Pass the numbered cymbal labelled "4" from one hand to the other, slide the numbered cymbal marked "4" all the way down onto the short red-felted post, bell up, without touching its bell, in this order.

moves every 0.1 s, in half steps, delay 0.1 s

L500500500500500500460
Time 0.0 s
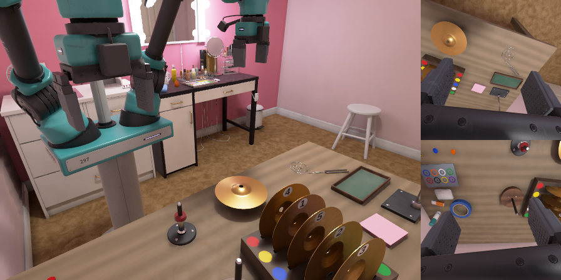C525 R464527336500600500573500569094 L532526440500600501572500569094

L501504492500506500460
L503512478500514500460
L503520462500522500460
L505526450500532500460
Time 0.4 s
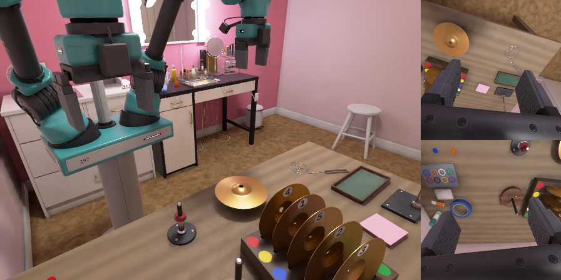C525 R464527336500600500573500569094 L533529435500600501579500562068

L506532442500536500463
L506532440500536498500
L508530441498538498500
L508530443498538500500
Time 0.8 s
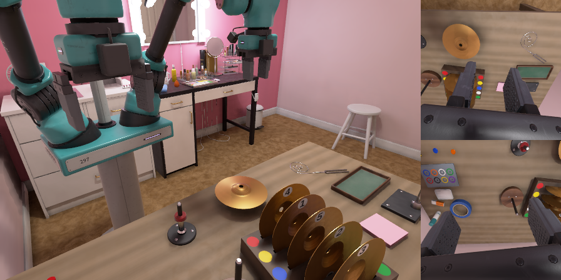C525 R464527336500600500573500569094 L534535422500600501593499537032

L507532444500536500500
L506532442500536500500
L506532440500536498500
L506530442498536498500
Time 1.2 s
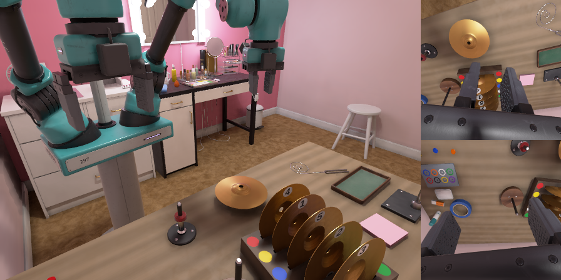C525 R464527336500600500573500569094 L536543408501600501600499506031

L506530442498538500500
L508530443500538500500
L506532440500536498500
L506532440498536498500
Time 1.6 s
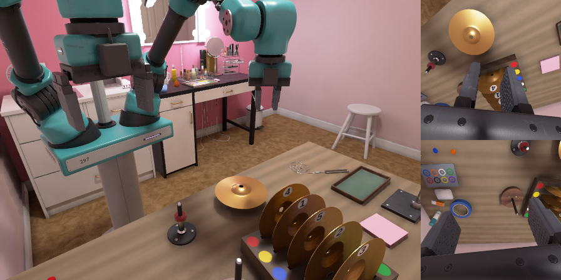C525 R464527336500600500573500569094 L537550395501600500597499478031

L508532443498536500500
L507530444500536500500
L506530442500536500500
L506532442498536500500
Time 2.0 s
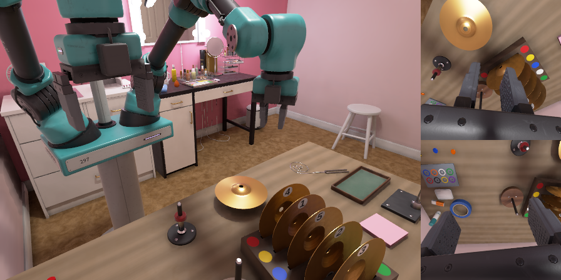C525 R464527336500600500573500569094 L539556384500600500589500455031

L508532443498536498500
L508530443500536498500
L506532442500536500500
L506532442498536500500
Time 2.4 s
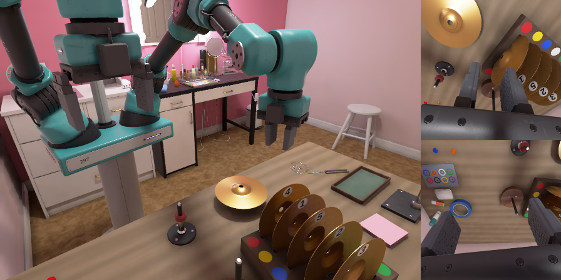C525 R464527336500600500573500569094 L540563371500600499573499432031

L506532440498538498500
L506532440500538498500
L505528450500532500500
L505520462500524500500
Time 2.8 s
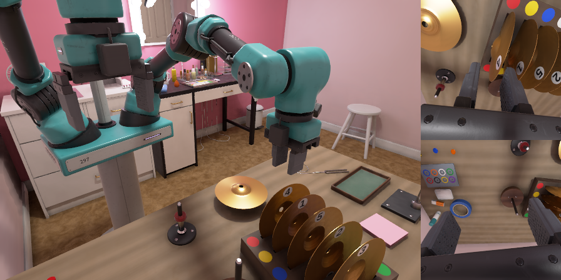C525 R464527336500600500573500569094 L542570358500600499550499413031

L503512476498514498500
hold
L500498500500500500500
L500500500
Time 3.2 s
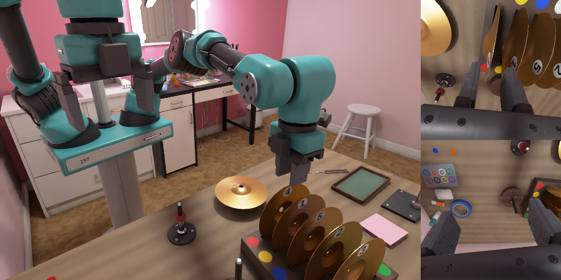C525 R464527336500600500573500569094 L542571356501600499546498411031

hold
hold
L500506500
L500516498500500500493
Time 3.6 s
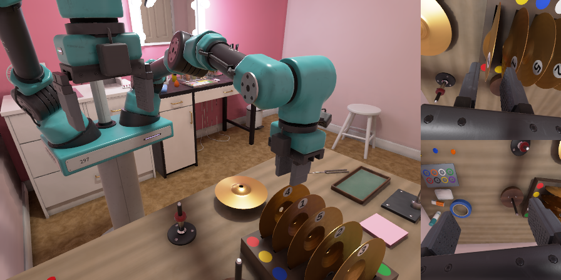C525 R464527336500600500573500569094 L542572356501600499546498411031

L500526498
L503534496502500500493
L503532496502500500493
L501528496502502502500
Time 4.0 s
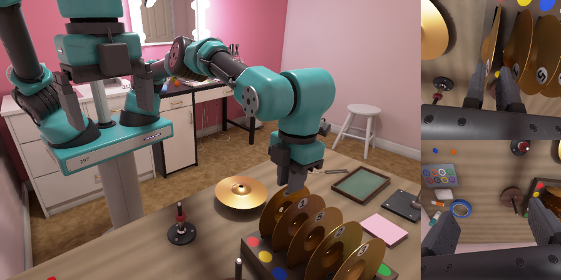C525 R464528336500600500573500569094 L542578355501600500546500411017

L500514498
L500508500500500500500
L502500500500500500494
L500500500500500500500
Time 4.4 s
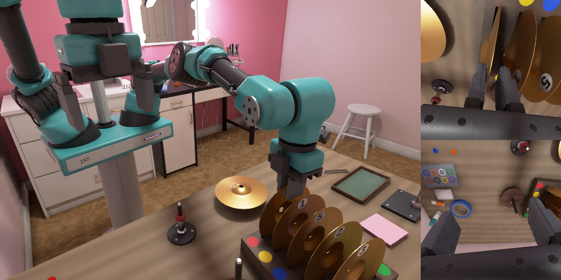C525 R464527336500600500573500569094 L543580355500600500545500411011

L500500500500500500497
hold
L500502500500500500497
hold
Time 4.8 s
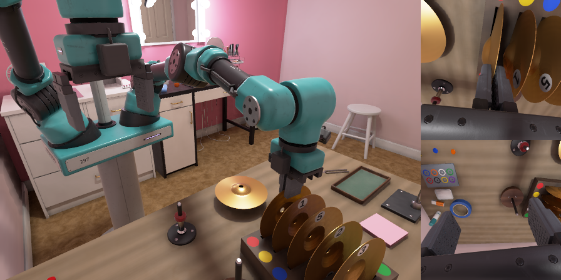C525 R464527336500600500573500569094 L543580355500600500545500411003

hold
hold
hold
R502504502503502494460 L503492496498500498504
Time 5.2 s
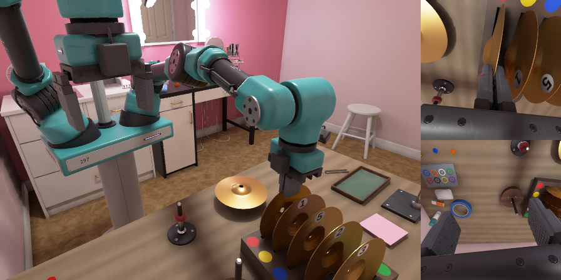C525 R464528336501600501573499568094 L542580355499600501546501411002

R501510506505502491460 L503484496
R501516508508504485460 L500476498
R503520510511506481460 L500474500
R503522510511506479460 L500474500
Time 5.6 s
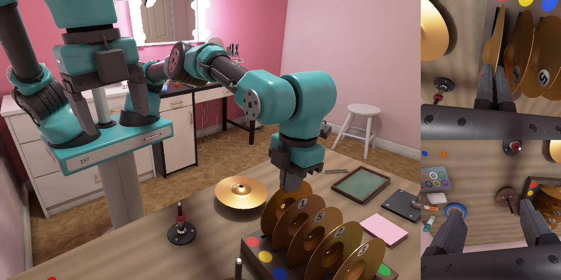C525 R465531338511599506574488566065 L542576355500600501546501411003

R505520511511504479465 L500476502500500500500
R503520510511504479500 L497478504
R503520510511506479500 L495480505500500500500
R502520512511506479500 L497480506502500502500
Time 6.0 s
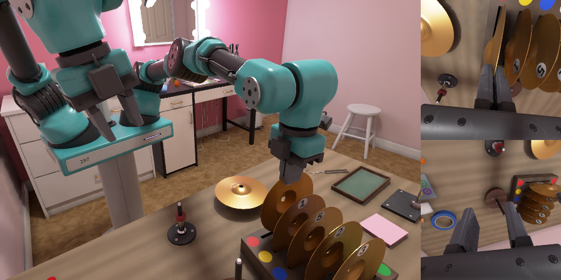C525 R466535341527595513573471561030 L542571357500600502546502411002

R503520510511506479500 L497478506502500502504
R503518510511506479500 L490470511502498502500
R503516510511504479500 L479458519501496506500
R501520510511504479500 L462450527504490515500
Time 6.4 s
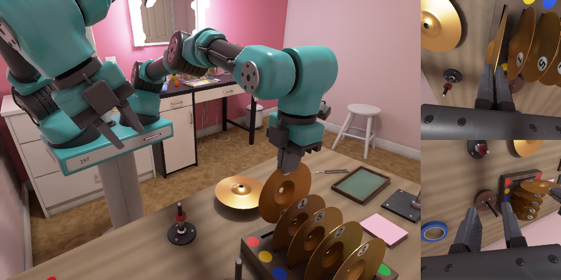C525 R466540343543588520569453555030 L538563360495600503548505412002

R503520510511506479500 L447446531509484523500
R503518510511506479500 L442450529512480530500
R503518508511506479500 L444458525512480532500
R503518508511504479500 L451468520510480532500
